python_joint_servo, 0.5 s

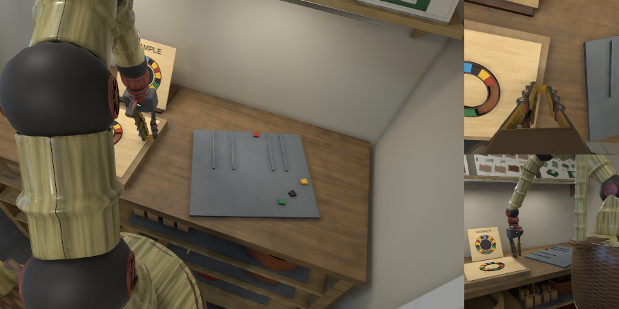R joints -37 37 33 78 -9 34 20, 541 352 958, 4 -8 -100, 41 -91 9, 21. Torso joints 415. Base. Camera -10 -185 1768, 60 24 -76, 49 -86 11
arm.servo_j([-0.642, 0.643, 0.573, 1.353, -0.159, 0.589, 0.354])
arm.gripper.move(0.021)
torso.move(0.415)
base.move(0.000, 0.000, 0.000)

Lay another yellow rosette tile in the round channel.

arm.servo_j([-0.806, 0.735, 0.526, 1.241, -0.144, 0.674, 0.477])
arm.gripper.move(0.016)
